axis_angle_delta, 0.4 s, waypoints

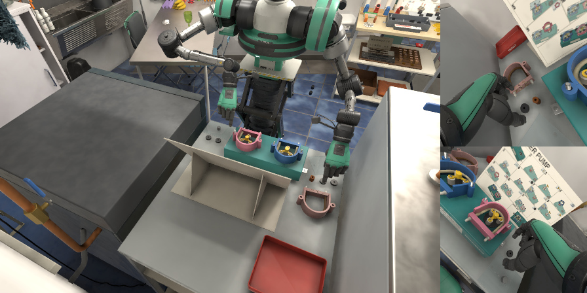R 368 -41 126, 1 0 -100, 96 28 1, 35, tips 15 12 125, 15 80 126, 6 44 75, -10 40 66, -22 39 60. L 455 383 71, 2 1 -100, -100 -8 -2, 45, tips 16 -4 125, 15 -85 125, 6 -43 74, -10 -40 66, -22 -39 60. Base. Camera 1126 275 834, -61 -30 -73, -42 91 -2

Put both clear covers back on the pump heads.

right position: -2.9 -6.5 -6.0; rotation: 0.01 0.02 1.00 11.0; gripper: 1.5; thumb: 0.0 1.6 0.0; index: 0.0 -1.4 0.0; middle: 0.0 0.0 0.0; ring: 0.0 0.0 0.1; little: 0.0 0.0 0.0
left position: -9.0 0.7 -1.2; rotation: -0.12 0.19 -0.98 2.8; gripper: 4.8; thumb: -0.1 0.7 0.0; index: 0.0 0.9 0.0; middle: 0.0 0.0 0.0; ring: 0.0 0.0 0.0; little: 0.0 0.0 0.0
base: 0.0 0.0 0.0
